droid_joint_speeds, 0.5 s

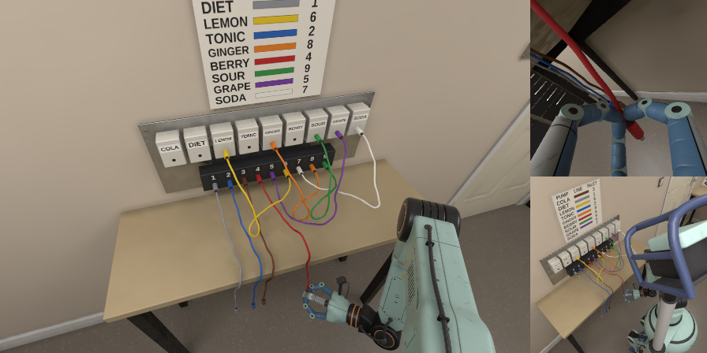R joints 39 84 115 102 82 -46, 322 -25 664, 69 66 -30, 5 -45 -89, 1, tips 0 -2 132, 11 9 132, -8 5 131. Torso joints 262. Base. Camera 52 186 1515, 69 -20 -69, -28 -96 0

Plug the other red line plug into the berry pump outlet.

[0.01, -1.15, 0.74, -0.34, -0.84, 0.03, 0.90, 0.000, 0.013, -0.017, -0.017, -0.010, -0.023, 0.017, -0.010, -0.022, 0.000, 0.000, 0.000, 0.000]
